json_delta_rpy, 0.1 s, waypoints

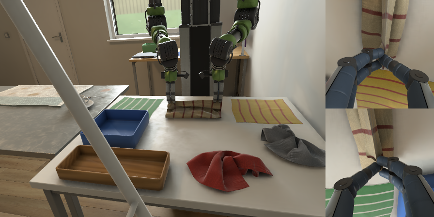R 349 -119 79, 18 0 -98, 98 3 18, 0, tips 0 -8 146, 12 4 147, -12 5 147. L 333 91 77, 16 0 -99, -99 -4 -16, 0, tips 0 8 144, 12 -2 145, -12 -2 145. Base. Camera 1228 40 451, -88 -21 -42, -19 98 -7

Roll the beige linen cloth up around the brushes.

{"right": {"position": {"x": 22.7, "y": 0.2, "z": -3.3}, "rotation": {"roll": 0.0, "pitch": -0.6, "yaw": -0.5}, "thumb": {"thumb_x": 0.0, "thumb_y": 28.2, "thumb_z": -16.8}, "index": {"index_x": 0.0, "index_y": -21.4, "index_z": -11.7}, "middle": {"middle_x": 0.0, "middle_y": -21.6, "middle_z": -11.7}}, "left": {"position": {"x": 21.1, "y": 0.8, "z": -2.6}, "rotation": {"roll": 0.5, "pitch": 3.1, "yaw": -1.6}, "thumb": {"thumb_x": 0.0, "thumb_y": -22.0, "thumb_z": -12.5}, "index": {"index_x": 0.0, "index_y": 17.7, "index_z": -9.8}, "middle": {"middle_x": 0.0, "middle_y": 16.6, "middle_z": -9.0}}, "base": {"forward": -0.1, "left": 0.0, "turn_left": 0.0}}
